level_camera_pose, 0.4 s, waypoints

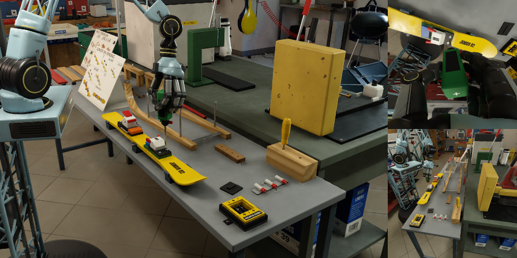R -110 476 1299, -10 96 -26, 76 -9 -64, 37, tips 0 -29 175, 30 25 178, 0 32 179, -30 -2 173. Base. Camera 722, 0 40 92, 100 0 0
R473619575490596474576491436037t500500500i500500500m500500500r500500500 B500500500

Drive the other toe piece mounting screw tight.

R473619575490596474576490436022t500524491i500485495m500481495r500499499
